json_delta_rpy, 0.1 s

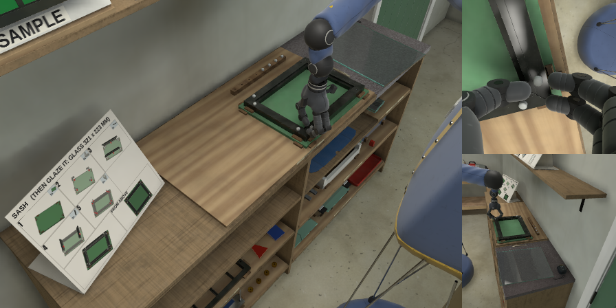R 547 -272 60, 0 0 -100, -87 50 0, 18, tips 0 -21 159, 15 20 160, -15 19 160. Base. Camera 162 823 1124, 37 -58 -73, -84 -54 0

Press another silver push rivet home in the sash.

{"arm": {"position": {"x": -1.6, "y": 0.8, "z": 4.8}}}
